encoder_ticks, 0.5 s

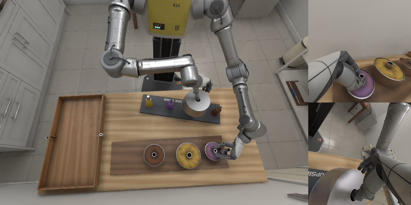R joints 82 15 -75 104 89 -52 -55, 454 249 192, 31 30 -90, -83 54 -10, 65, tips 12 10 134, 25 93 136, 6 90 135, -11 86 131. L joints 29 37 -3 75 71 -59 17, 749 370 86, 7 -70 -71, -100 -10 0, 5, tips 16 -35 134, 17 -65 135, 7 -47 78, -11 -44 69. Torso joints 812. Base. Camera 852 42 937, -38 -7 -92, -15 99 -1
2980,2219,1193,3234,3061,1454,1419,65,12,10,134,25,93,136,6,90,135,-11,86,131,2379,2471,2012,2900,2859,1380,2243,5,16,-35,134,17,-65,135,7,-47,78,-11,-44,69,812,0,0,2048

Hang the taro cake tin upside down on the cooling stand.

2998,2231,1214,3254,3075,1441,1436,69,12,8,134,25,94,136,6,93,135,-11,93,131,2379,2471,2012,2899,2860,1380,2242,0,17,-51,129,19,-50,130,7,-47,72,-11,-44,63,812,0,0,2048
